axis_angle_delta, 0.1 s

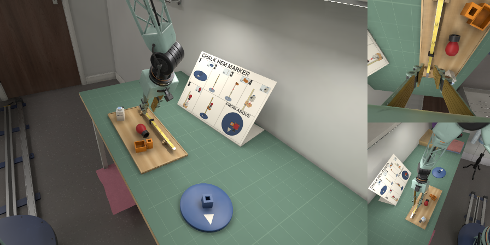R 782 26 85, 1 50 -86, -100 2 0, 34. Camera 431 -754 640, 46 66 -60, 84 -54 6

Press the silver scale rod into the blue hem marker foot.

position: 0.0 0.3 -0.6
